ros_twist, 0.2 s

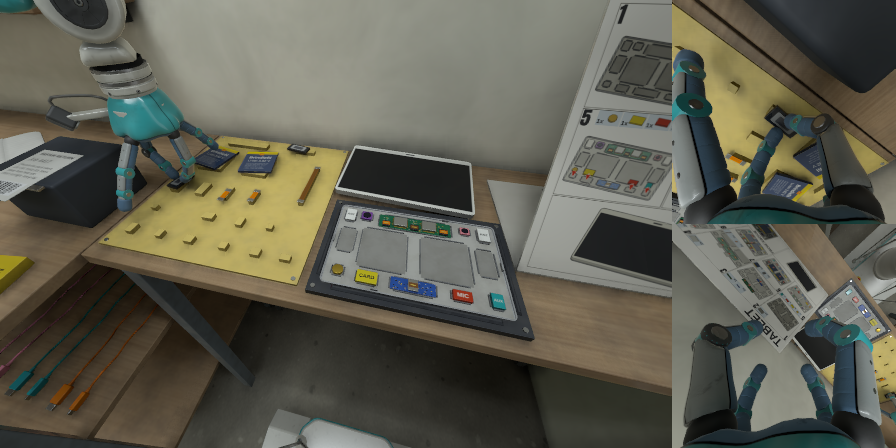R 441 -182 382, 10 -26 -96, 1 97 -26, 60, tips 0 -37 123, 36 0 123, 0 36 123, -36 0 123. L 434 345 22, 0 0 -100, 14 99 0, 7, tips 0 10 122, 90 0 113, 0 -11 123, -88 0 115. Base. Head 13 46. Camera 155 18 259, 68 16 -72, 22 -97 0

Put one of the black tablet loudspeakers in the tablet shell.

right_twist: {linear: {x: 0.000, y: 0.000, z: 0.000}, angular: {x: 0.00, y: 0.00, z: 0.00}}
right_gripper: {position: 0.060}
right_thumb: {thumb_x: 0.000, thumb_y: 0.000, thumb_z: 0.000}
right_index: {index_x: 0.000, index_y: 0.000, index_z: 0.000}
right_middle: {middle_x: 0.000, middle_y: 0.000, middle_z: 0.000}
right_ring: {ring_x: 0.000, ring_y: 0.000, ring_z: 0.000}
left_twist: {linear: {x: 0.002, y: -0.001, z: 0.003}, angular: {x: 0.00, y: 0.00, z: 0.00}}
left_gripper: {position: 0.000}
left_thumb: {thumb_x: 0.000, thumb_y: 0.000, thumb_z: 0.000}
left_index: {index_x: -0.018, index_y: 0.000, index_z: 0.017}
left_middle: {middle_x: 0.000, middle_y: 0.000, middle_z: 0.000}
left_ring: {ring_x: 0.000, ring_y: 0.000, ring_z: 0.000}
cmd_vel: {linear: {x: 0.000, y: 0.000}, angular: {z: 0.00}}
head: {pan: 0.00, tilt: 0.00}
